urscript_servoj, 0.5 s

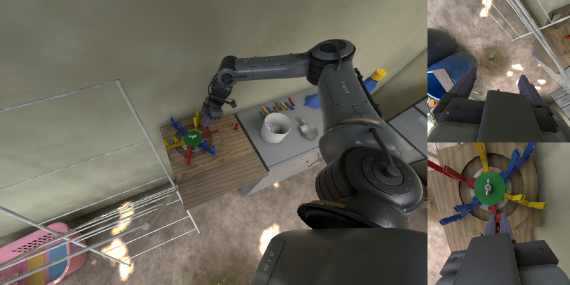R joints 84 71 -103 94 -55 9 55, 491 -407 181, 18 29 -94, 85 -53 0, 11. L joints 167 46 -126 128 -82 53 159, 320 250 554, 0 0 -100, 0 -100 0, 94. Torso joints 529. Base. Head -55 62. Camera 197 -53 836, 27 -39 -88, -82 -58 0
servoj([1.4726, 1.2464, -1.8050, 1.6413, -0.9582, 0.1503, 0.9620]) # right
rq_move(225) # right
servoj([2.9158, 0.7997, -2.2001, 2.2385, -1.4364, 0.9298, 2.7742]) # left
rq_move(0) # left
set_torso([0.529])
set_base([0.000, 0.000, 0.0000])
set_head([-0.9555, 1.0773])

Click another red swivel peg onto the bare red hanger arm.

servoj([1.4497, 1.2676, -1.8061, 1.6968, -0.9338, 0.1176, 0.9836]) # right
rq_move(255) # right
set_base([0.000, 0.000, 0.0001])
